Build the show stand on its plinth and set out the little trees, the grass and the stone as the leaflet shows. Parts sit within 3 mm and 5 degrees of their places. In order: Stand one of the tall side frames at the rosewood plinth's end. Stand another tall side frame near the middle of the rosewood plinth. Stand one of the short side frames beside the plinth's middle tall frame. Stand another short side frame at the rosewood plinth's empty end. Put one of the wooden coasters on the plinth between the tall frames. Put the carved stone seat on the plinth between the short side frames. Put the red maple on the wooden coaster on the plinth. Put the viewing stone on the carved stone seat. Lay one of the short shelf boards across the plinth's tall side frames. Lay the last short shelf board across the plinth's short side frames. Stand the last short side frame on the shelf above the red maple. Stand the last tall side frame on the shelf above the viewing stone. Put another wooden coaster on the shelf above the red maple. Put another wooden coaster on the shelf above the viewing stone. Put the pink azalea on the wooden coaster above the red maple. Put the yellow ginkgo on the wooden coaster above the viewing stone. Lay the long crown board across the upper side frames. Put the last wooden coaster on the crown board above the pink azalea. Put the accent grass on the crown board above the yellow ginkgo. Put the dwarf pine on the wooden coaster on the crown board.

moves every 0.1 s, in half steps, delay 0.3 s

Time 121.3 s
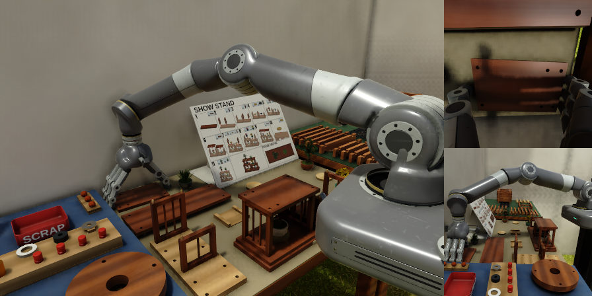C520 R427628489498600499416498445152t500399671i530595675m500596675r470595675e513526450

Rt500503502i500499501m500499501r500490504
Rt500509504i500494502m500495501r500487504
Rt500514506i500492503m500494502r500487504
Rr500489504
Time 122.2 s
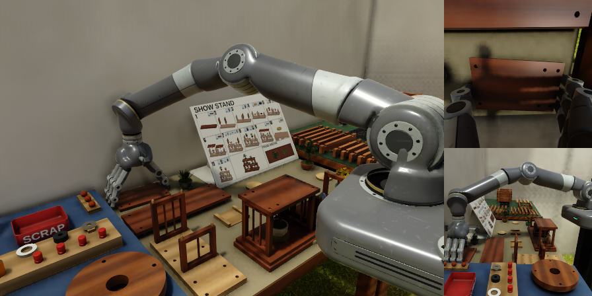C520 R427627489498600499417498445152t500401672i530591677m500591677r470589677e513526450

R502494501492500512500
R504490501490500518500t500517507i500495502m500494502
R504486501487500519500t500516507i500496502r500488503
R506486502487500521500m500495502
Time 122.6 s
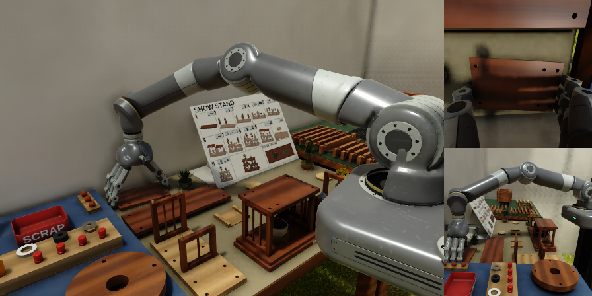C520 R427626489495600496417494445152t500401672i530590678m500590679r470589677e515524452

R506488502487498519500
R506488500488494517500t500515506i500497501m500496501r500489503
R505496497492488512500
R506500494496480507500
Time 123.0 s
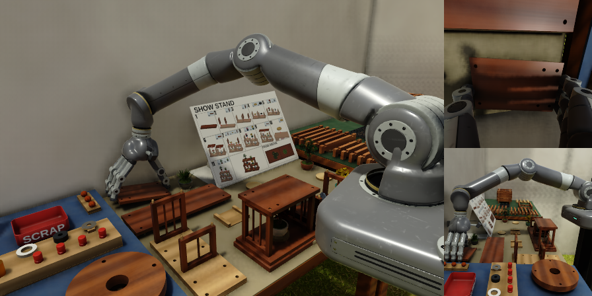C520 R428622490483598489419480445152t500401673i530590678m500590678r470589677e524520458

R507504492497474503500
R508504490497468503500i500498501
R510504489497462503500t500513505m500497501e505520510
R510504489497458503500t500511505i500499500m500498501r500490503e503522509
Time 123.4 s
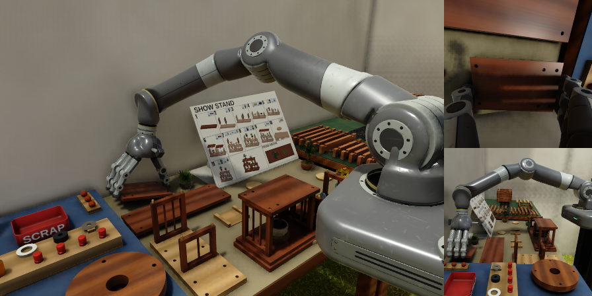C520 R430621488481597483427475436152t500401672i530590678m500590678r470589677e527520460

R512504489497456503500i500499500m500499501
R511504487497454503500t500510505i500501500
R511504485497452501500t500509505r500491503
R511504487497452501500m500499500
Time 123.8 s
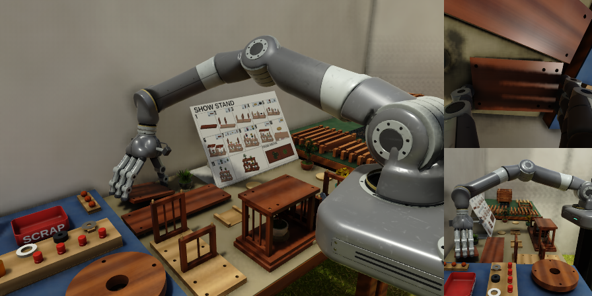C520 R433621485487597478449475418152t500400672i530590678m500590678r470589676e526523461

R509504486497454501500t500512505i500496501m500498500r500490503
R509502486496456501500t500515506i500494502m500497501r500488503
R509502486496462501500t500515506
R508504488496466501500m500496502
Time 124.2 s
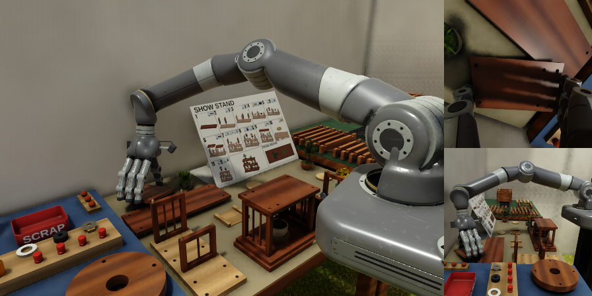C520 R435621483495597476479475405152t500401672i530591678m500590678r470588677e524524460

R506504489496470501500r500488504
R503504491496476501500
R503504492496482501500
R502504494498488499500
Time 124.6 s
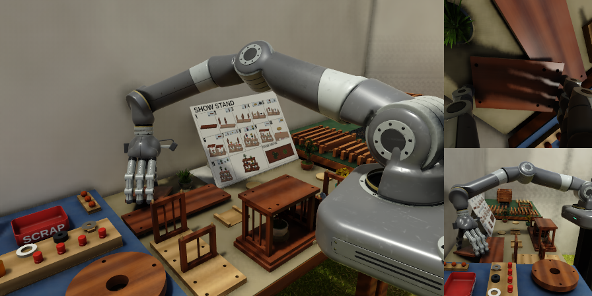C520 R437621481501597475503475403152t500401672i530590678m500590678r470588677e522525459

R500508494503494497500m500497501
R498508493508496494500i500495502
R496508492508498494500t500513506i500496502m500498501
R498508493508498494500t500512505i500497501m500499500r500489503
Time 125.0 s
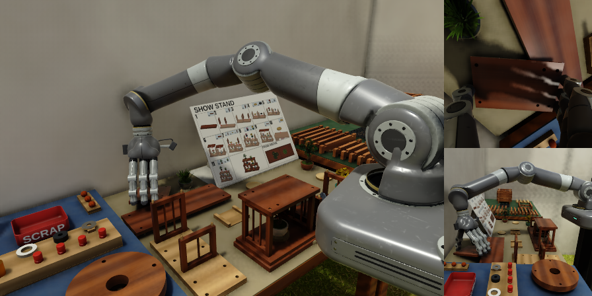C520 R438622480504597477511477403152t500401672i530590678m500590678r470588677e521525457

R499506496508498494500t500511505
R499506496506498496500t500510505m500499500
Ri500497501
R501504498t500510505i500498501m500501500r500491503
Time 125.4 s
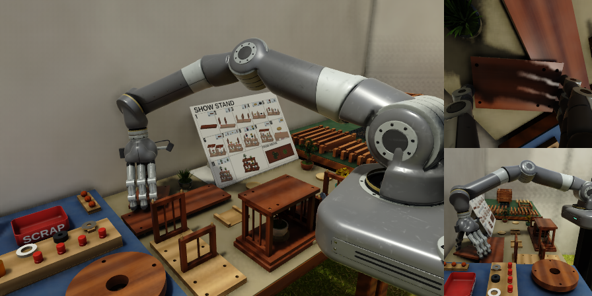C520 R437623479508599485511484402152t500401672i530590678m500590678r470588677e518523455

Rt500513506i500497501m500499500r500490503
Rm500495502r500489503
Rt500510504m500496501r500492502
Rt500503501i500499500m500499500r500497501
Rt500499499i500501500m500502499r500501500
Rt500498499i500503499m500504498r500502500
Rt500497498i500504498m500505498r500503500
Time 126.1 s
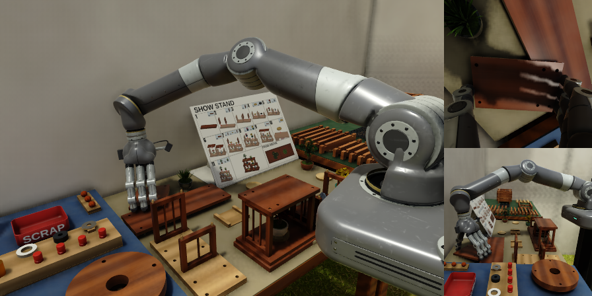C520 R437623479509599487511486402152t500401672i530590678m500589678r470588677e518523454

Rt500496497i500505497m500506497r500504500
Rt500493495i500510494m500510495r500513494
Rt500495496m500508495r500511494
Rt500499499r500508495
